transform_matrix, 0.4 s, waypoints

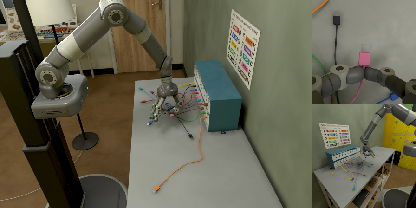R 586 65 102, 7 -35 -93, -95 -31 5, 0, tips 0 -11 159, 30 95 176, 0 8 162, -30 94 176. Base. Camera 510 -1015 893, 0 83 -55, 100 -4 -5
matrix: 0.305 -0.950 0.065 0.586 -0.884 -0.308 -0.351 0.065 0.354 0.049 -0.934 0.102; gripper: 0.000; thumb: 0.000 -0.011 0.159; index: 0.030 0.095 0.176; middle: 0.000 0.008 0.162; ring: -0.030 0.094 0.176
base: 0.000 0.000 0.000

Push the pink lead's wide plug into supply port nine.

matrix: 0.513 -0.833 0.205 0.604 -0.737 -0.551 -0.393 0.075 0.440 0.050 -0.896 0.128; thumb: 0.000 0.004 0.148; middle: 0.000 -0.018 0.143
